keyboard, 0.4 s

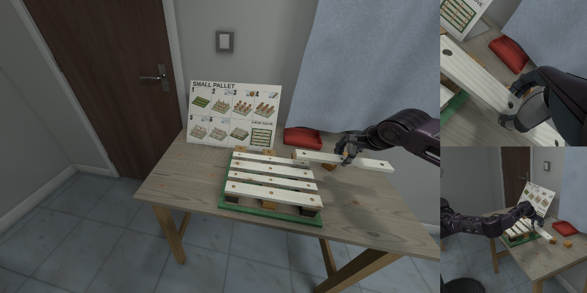R 393 360 399, -1 100 0, 20 0 98, 35, tips 13 16 104, 20 64 105, 5 63 105, -8 35 48, -18 34 44. Base. Camera 485, 0 62 79, 100 0 0

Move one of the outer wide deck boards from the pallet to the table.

> d72 f32 s42 x15 little 0 1 -1
